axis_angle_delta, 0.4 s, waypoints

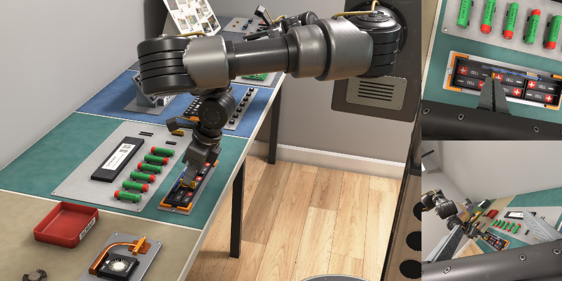R 440 -122 256, 52 85 -7, 77 -51 -39, 110. L 443 244 39, 33 2 -94, 5 -100 0, 2. Camera 25 1271 745, 29 -83 -48, -94 -34 2

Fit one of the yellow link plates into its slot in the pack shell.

right position: 0.0 0.0 0.0
left position: 0.0 0.0 -0.8; gripper: 0.0
